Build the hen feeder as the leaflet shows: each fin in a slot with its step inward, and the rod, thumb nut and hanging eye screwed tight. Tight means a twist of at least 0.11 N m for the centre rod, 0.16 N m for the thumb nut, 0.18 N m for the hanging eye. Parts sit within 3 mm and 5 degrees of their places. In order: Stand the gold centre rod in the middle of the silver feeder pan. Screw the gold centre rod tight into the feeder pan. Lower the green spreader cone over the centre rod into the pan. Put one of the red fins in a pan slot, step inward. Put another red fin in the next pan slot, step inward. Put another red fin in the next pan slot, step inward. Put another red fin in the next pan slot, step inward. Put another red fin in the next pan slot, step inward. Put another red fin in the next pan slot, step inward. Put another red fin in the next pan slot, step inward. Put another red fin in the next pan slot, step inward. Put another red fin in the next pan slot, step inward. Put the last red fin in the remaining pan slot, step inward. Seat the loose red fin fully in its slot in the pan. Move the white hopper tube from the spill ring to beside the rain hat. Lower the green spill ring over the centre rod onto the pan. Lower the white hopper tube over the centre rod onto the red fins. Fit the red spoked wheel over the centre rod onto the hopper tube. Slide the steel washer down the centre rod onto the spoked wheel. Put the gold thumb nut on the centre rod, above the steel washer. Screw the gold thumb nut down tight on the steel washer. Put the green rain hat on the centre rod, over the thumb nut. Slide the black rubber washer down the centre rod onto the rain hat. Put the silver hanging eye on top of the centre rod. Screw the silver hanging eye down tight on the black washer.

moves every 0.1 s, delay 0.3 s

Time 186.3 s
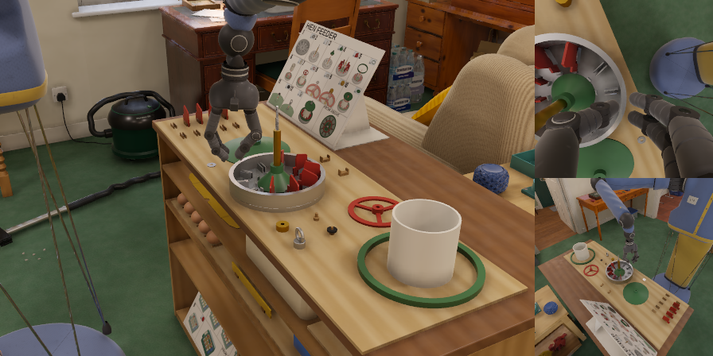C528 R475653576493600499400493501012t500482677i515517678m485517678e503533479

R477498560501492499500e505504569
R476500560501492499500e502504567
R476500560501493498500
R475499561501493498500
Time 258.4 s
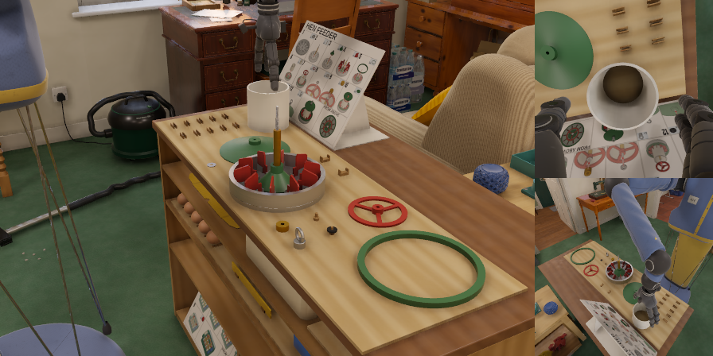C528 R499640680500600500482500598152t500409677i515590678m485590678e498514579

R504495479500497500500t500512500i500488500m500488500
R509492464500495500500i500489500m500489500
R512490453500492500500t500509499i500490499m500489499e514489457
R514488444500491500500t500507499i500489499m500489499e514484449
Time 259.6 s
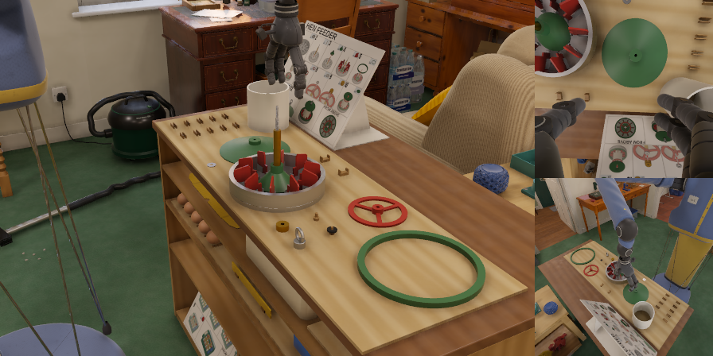C528 R512631631501600501456500590101t500433677i515557678m485556678e507502535

R515488440499490500500t500510500i500487484m500487485e493493444
R516488439499490500500t500510499i500489488m500489488e490493444
R515488440499491500500t500512492i500489494m500490494e488494446
R515487440499491500500t500512487i500490498m500491498e486496448
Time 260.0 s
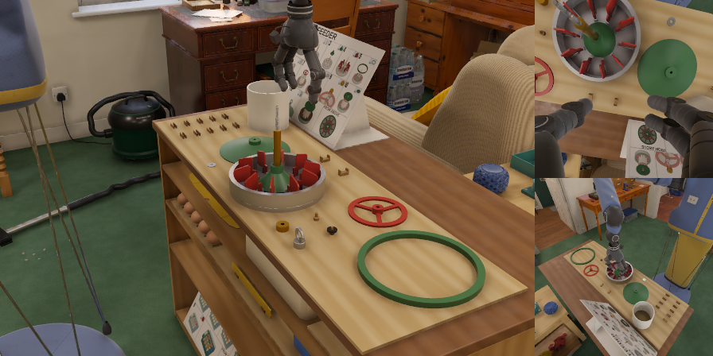C528 R518626605500600501443500582073t500444676i515540669m485539669e506496509

R515488440499490500500t500512485i500495500m500495500e484497448
R513491446499491500500t500511489i500496500m500496500e484498454
R511493454499493500500t500509494
R509501463499494500500t500507498m500498500
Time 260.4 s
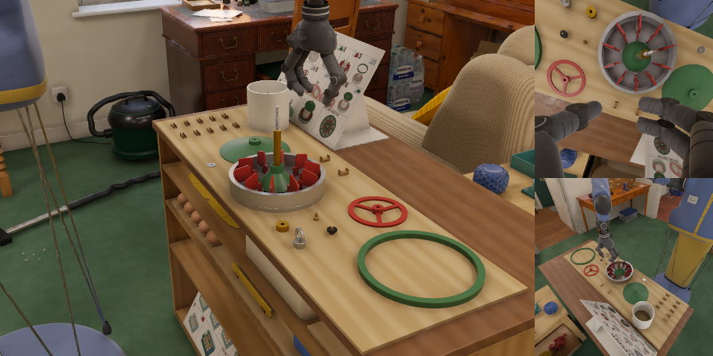C528 R525621579500600501432500574044t500460667i515526660m485527660e500493485

R508511468499495500500t500505500
R509522463499494500500t500505501
R511529456499493499500t500504500i500499500e491517473
R512533451500492499500t500502500e489518471
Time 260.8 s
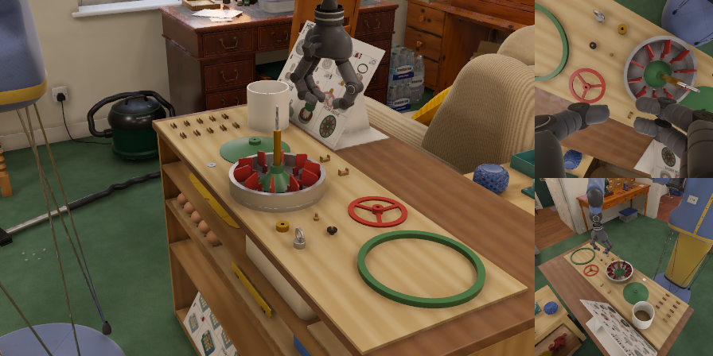C528 R530621560500600501425499566031t500471658i515524660m485524660e494493467

R512534450500492499500e489519472
R512535449500492499500
R512534450500492499500
R512534450499492500500
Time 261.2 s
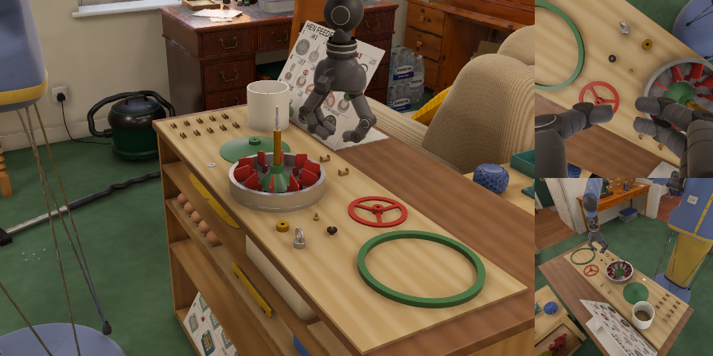C528 R535634541500600501418499557026t500475658i515523660m485524660e490500456

R512534450499492499500
R511534454500493499500e488528477
R509532458500494499500e487537476
R507526471500495499500e490534482
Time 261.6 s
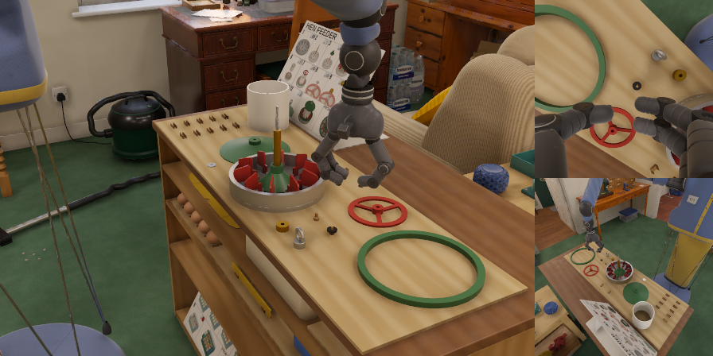C528 R540650519499600500412499547026t500475658i515523660m485524660e485509445

R504519482500497499500e494527490
R501509493
hold
hold
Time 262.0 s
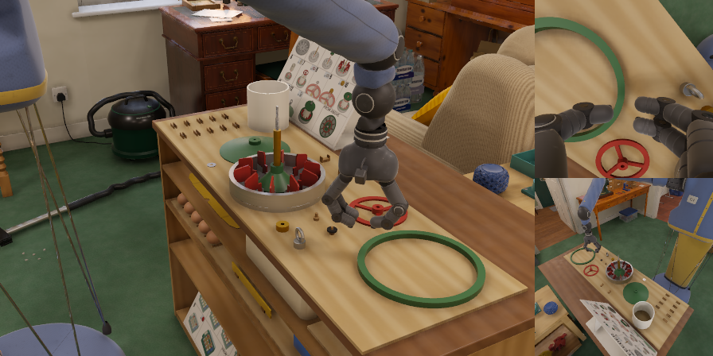C528 R544663504499600500408499539026t500475658i515523660m485524660e480521436

hold
R499508501
R499519501e504519503
R498526501
